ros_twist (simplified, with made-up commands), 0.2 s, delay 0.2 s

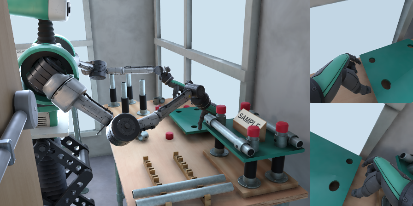R 651 -128 70, 0 26 -97, 100 -2 0, 55, tips 15 -1 124, 16 94 125, 6 43 74, -10 41 66, -21 39 59. L 657 202 69, -1 -45 -89, -100 2 -1, 54, tips 15 0 125, 15 -94 125, 6 -43 74, -10 -40 66, -22 -39 59. Base. Camera 115 -1186 566, 25 92 -32, 96 -27 -3

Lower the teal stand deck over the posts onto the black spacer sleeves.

right_twist: {linear: {x: 0.002, y: 0.000, z: -0.043}, angular: {x: 0.00, y: 0.00, z: 0.00}}
right_gripper: {position: 0.055}
right_thumb: {thumb_x: 0.000, thumb_y: 0.000, thumb_z: 0.000}
right_index: {index_x: 0.000, index_y: 0.000, index_z: 0.000}
right_middle: {middle_x: 0.000, middle_y: 0.000, middle_z: 0.000}
right_ring: {ring_x: 0.000, ring_y: 0.000, ring_z: 0.000}
right_little: {little_x: 0.000, little_y: 0.000, little_z: 0.000}
left_twist: {linear: {x: 0.002, y: -0.003, z: -0.046}, angular: {x: 0.00, y: 0.00, z: 0.00}}
left_gripper: {position: 0.054}
left_thumb: {thumb_x: 0.000, thumb_y: 0.000, thumb_z: 0.000}
left_index: {index_x: 0.000, index_y: 0.000, index_z: 0.000}
left_middle: {middle_x: 0.000, middle_y: 0.000, middle_z: 0.000}
left_ring: {ring_x: 0.000, ring_y: 0.000, ring_z: 0.000}
left_little: {little_x: 0.000, little_y: 0.000, little_z: 0.000}
cmd_vel: {linear: {x: 0.000, y: 0.000}, angular: {z: 0.00}}
